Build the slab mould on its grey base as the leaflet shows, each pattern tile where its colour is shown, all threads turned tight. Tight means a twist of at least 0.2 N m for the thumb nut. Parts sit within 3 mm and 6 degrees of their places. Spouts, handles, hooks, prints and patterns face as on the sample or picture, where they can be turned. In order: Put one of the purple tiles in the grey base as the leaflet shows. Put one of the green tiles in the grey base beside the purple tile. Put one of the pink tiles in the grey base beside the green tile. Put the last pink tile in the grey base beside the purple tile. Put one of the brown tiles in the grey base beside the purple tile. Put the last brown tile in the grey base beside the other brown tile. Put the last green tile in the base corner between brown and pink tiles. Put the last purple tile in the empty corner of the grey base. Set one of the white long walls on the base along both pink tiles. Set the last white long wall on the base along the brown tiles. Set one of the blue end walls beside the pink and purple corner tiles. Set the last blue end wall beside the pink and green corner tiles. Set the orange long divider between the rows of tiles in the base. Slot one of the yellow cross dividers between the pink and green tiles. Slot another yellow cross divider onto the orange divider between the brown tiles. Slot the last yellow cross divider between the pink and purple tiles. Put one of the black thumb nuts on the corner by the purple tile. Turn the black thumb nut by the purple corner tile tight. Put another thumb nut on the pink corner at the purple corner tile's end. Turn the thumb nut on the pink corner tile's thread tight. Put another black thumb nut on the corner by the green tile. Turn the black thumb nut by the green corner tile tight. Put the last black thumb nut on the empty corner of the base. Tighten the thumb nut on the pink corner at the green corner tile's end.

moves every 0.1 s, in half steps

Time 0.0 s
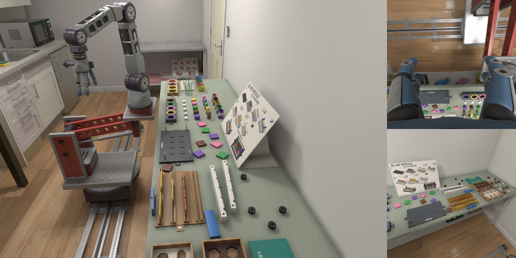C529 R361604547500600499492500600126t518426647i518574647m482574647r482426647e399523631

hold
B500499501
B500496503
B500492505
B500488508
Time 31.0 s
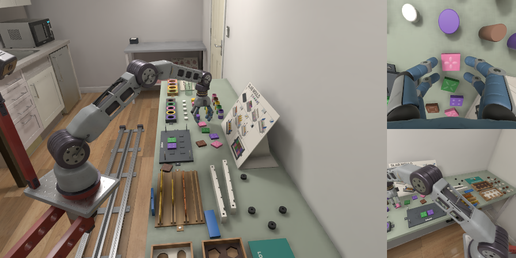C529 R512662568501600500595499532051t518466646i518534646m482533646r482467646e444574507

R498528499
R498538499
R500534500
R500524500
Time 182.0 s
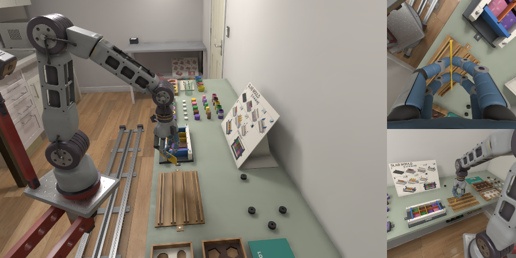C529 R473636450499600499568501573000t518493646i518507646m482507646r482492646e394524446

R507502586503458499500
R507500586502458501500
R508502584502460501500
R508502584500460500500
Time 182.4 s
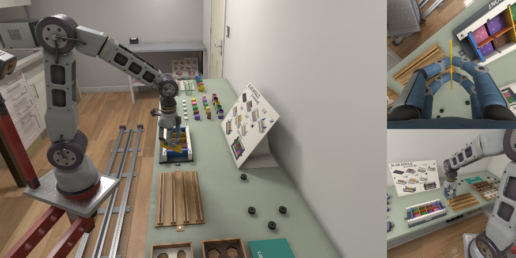C529 R475637468499600499544501590000t518493646i518507646m482507646r482492646e397525450

R507506586501460498500
R507510586502458501500
R507514583502458501500
R508524584502458501500
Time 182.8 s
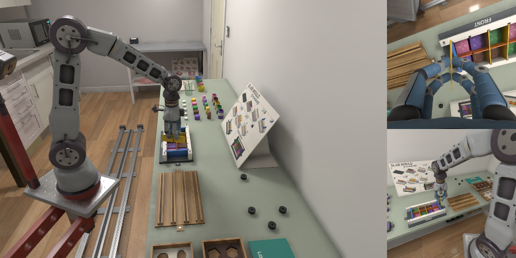C529 R477639485499600499516501599000t518493646i518507646m482507646r482492646e402526455

R507538586501460498500
R507548570501468498500
R503552545500478500500
R501542519502490501500
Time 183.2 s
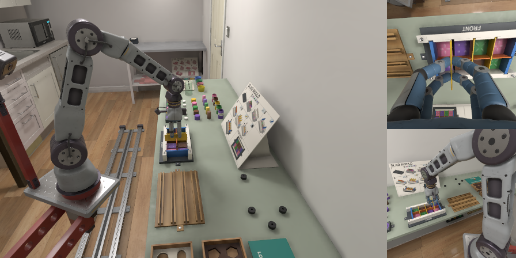C529 R478647499500600499493501600000t518493646i518507646m482507646r482492646e410530463

hold
R500504500
hold
hold
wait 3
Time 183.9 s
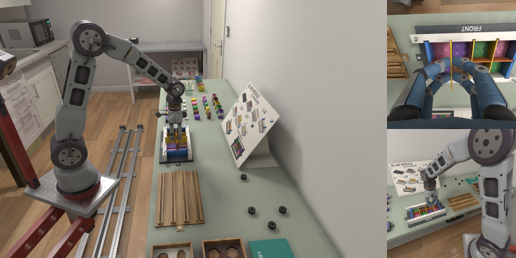C529 R478650500500600500492500600000t518493646i518507646m482507646r482492646e412531464

R504502500502498508500
R506504501504498514500
R506510501503498511500
R502512501
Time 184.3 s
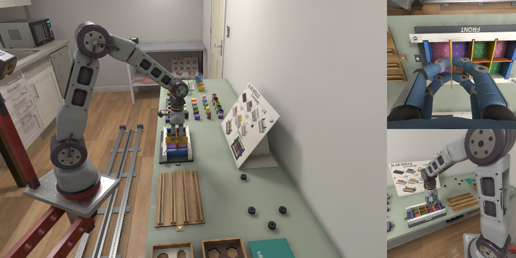C529 R479651500494600501491498600000t518493646i518507646m482507646r482492646e415532465

R503510499m500478488
R504506500
R502504501499500497500
R499508502499500493500
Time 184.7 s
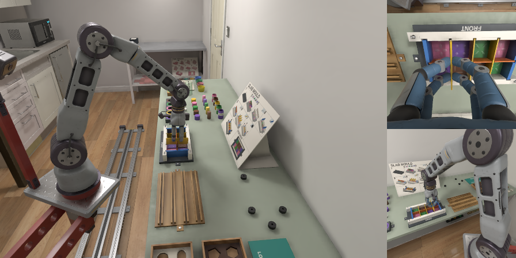C529 R479653500494600501490498600000t518493646i518507646m482507646r482492646e416533465

R496512500500500491500
R494518499502500492500
R496524498
R498526499
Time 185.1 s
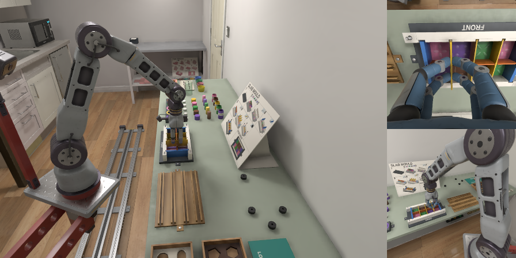C529 R478656500499600502490498600000t518493646i518507646m482507646r482492646e415532465

R500530500
R500528500
R500518500
hold
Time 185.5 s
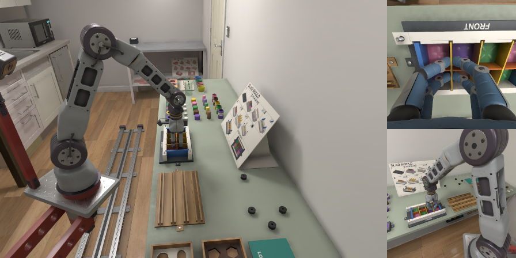C529 R479661500499600502490498600000t518493646i518507646m482507646r482493646e418534467

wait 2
R500502500t500508496i500488494m500489495r500512494
Rt500501500i500499500m500499500r500501500
Rt500499500i500501500m500501500r500499500
hold
R500502500t500499499i500500499m500500499r500500499
Ri500501500m500501500r500499500
R500498500t500495500i500505500m500505500r500495500
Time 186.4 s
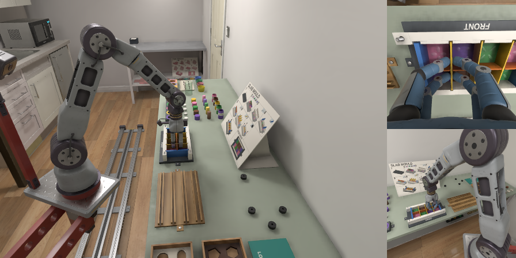C529 R479661500499600502490498600003t518490646i518510646m482509646r482490646e418534467

R500496500t500490500i500510500m500510500r500490500
R500488500t500489501i500512500m500512500r500488500
R504478497t500491500i500510500m500510500r500490500
R523462483498504499500t500495500
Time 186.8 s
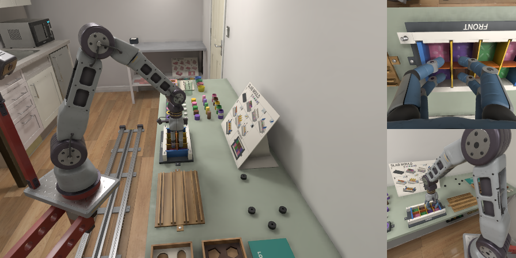C529 R479658500499600502491498600027t518478646i518522646m482521646r482478646e417533466

R550452468498510499500
R574456452500514500500
R589470442500518500500m500501500
R597484435497520501500
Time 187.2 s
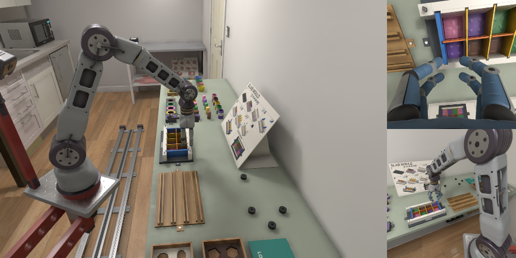C529 R494650489499600502501498600030t518477646i518523647m482523646r482476646e420534462

R598490433497520501500
R601494432498518499500
R599496431499518497500
R600500434498520499500
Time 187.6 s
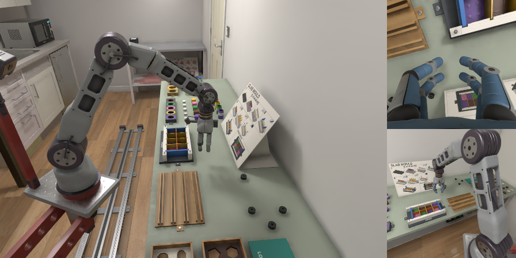C529 R512649477499600501513499599030t518477646i518523647m482524646r482476646e432539458

R600502434498520499500
R601504432498520499500
R599506431498520499500
R598510433498520499500
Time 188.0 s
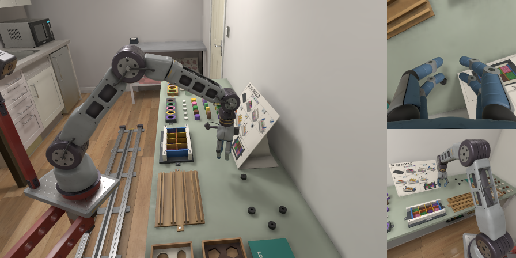C529 R535650462499600500528500596030t518477646i518523647m482524646r482476646e447549453

R597516435499518497500
R595526436499518497500
R587538441500518500500
R564546458500512500500
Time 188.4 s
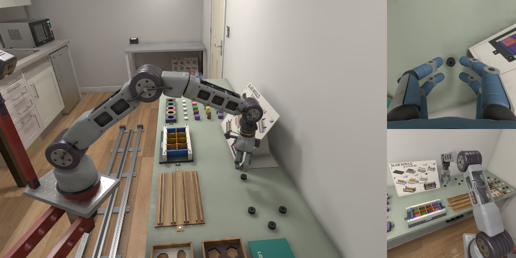C529 R553655449499600500540500592030t518477646i518523647m482524646r482476646e461564448

R539546475499508497500
R515528490
hold
R500500500
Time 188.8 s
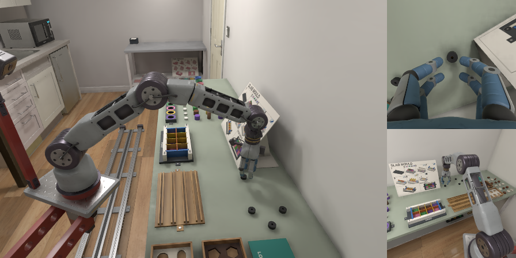C529 R556660447500600500542500591030t518477646i518523647m482524646r482476646e466570446

hold
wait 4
R504510500
R506522501
R504532500
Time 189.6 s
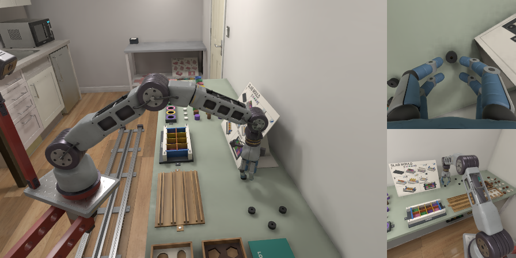C529 R557663447500600500542500591030t518477646i518523647m482524646r482476646e466572446

R503532499
R501530498
R500528500
hold
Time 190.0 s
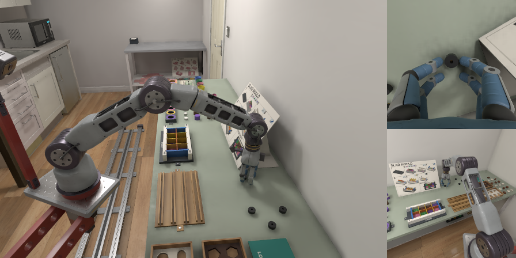C529 R557669447500600500542500591030t518477646i518523646m482523646r482476646e468574446

R500506500
R500502500
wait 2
R500500500t500503500i500497500m500497500r500502500
Rt500504500i500496500m500496500r500506500
Rt500504500i500496500r500509500
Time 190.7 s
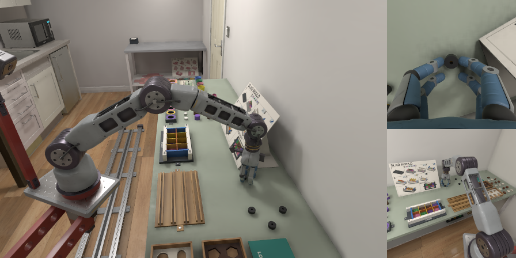C529 R557669447500600500542500591025t518480646i518521646m482521646r482480646e468574446

Rt500504500i500496500m500496500r500504500
Rt500499500i500501500m500496500r500504500
R500500500m500496500
Rt500502499i500497499m500498499
Rt500509498i500489497m500492497r500508497
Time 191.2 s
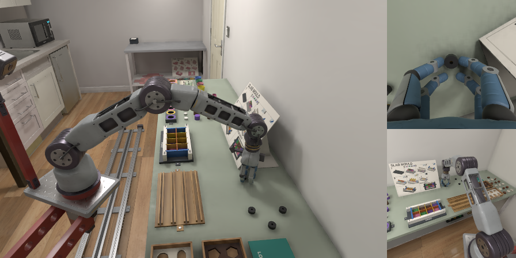C529 R557669447500600500542500591025t518480646i518521646m482516646r482485646e468574446

Rt500514496i500481494m500486494r500515494
R500496500t500514495i500480492m500485494r500516493
R499476502t500514495i500479492m500489496r500512495
R494452503
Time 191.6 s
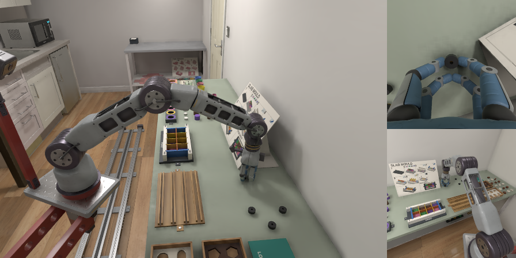C529 R557668447500600500542500591020t518482646i518519646m482507642r482495642e468574446

R480426512
R461414522t500514494r500508496
R437418536
R419436544
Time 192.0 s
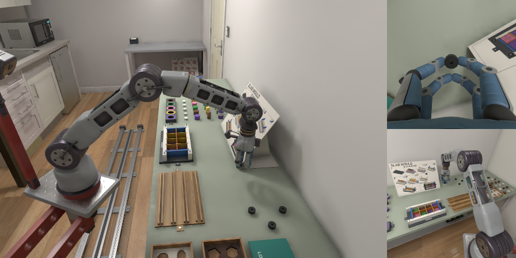C529 R550652451501600500542500591020t518482646i518519646m482507643r482495643e459562448

R407456554
R400472557
R398488558
R398496558
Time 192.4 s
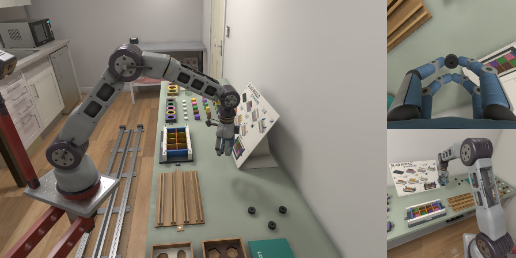C529 R533646461501600500542500591020t518482646i518519646m482507643r482495643e443546453

R398502558
R398504558
R399512556
R404520555
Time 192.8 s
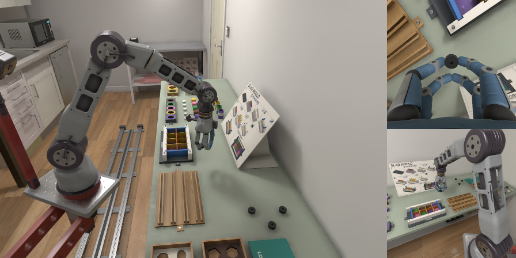C529 R509647474501600500542500591020t518482646i518519646m482507643r482495643e429537457

R428530540
R456534526
R480524512
hold
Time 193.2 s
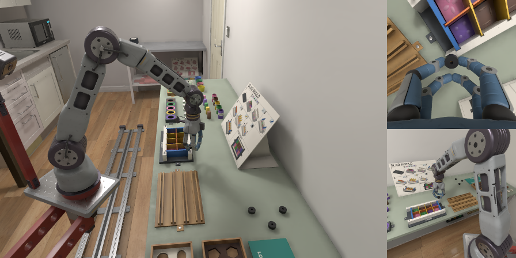C529 R499653480501600500542500591020t518482646i518519646m482507643r482495643e424535459

R500500500
hold
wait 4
R501504498
R502508496
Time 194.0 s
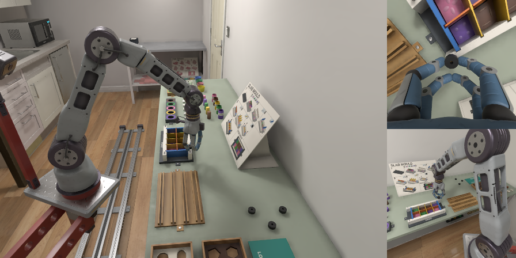C529 R499653480500600500542500591020t518482646i518519646m482507643r482495643e425535459

R501514498
R500518500
R500514500
hold
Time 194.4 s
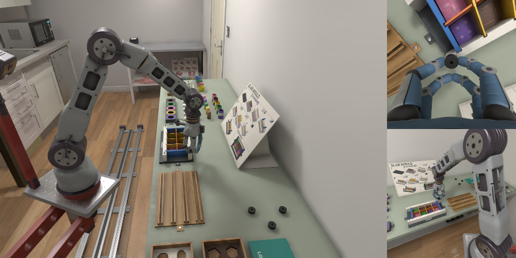C529 R499656480500600500542500591020t518482646i518519646m482507643r482495643e426536459

hold
hold
R500502500500508500500t500507498i500489497m500496498r500504498
R499504497502516501500t500499500i500499500m500499500r500501500
R498506495501526503500i500501500m500501500r500499500
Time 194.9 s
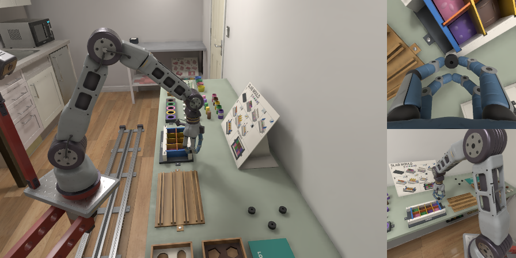C529 R499656480500600500547500588022t518481647i518519647m482507643r482494643e427536459

R498504495499532502500
R499502497498524499500t500499500m500501500r500499500
R498500499500508500500i500500499m500501500r500499500
R495500504500486500500t500496500i500503500m500503500r500497500
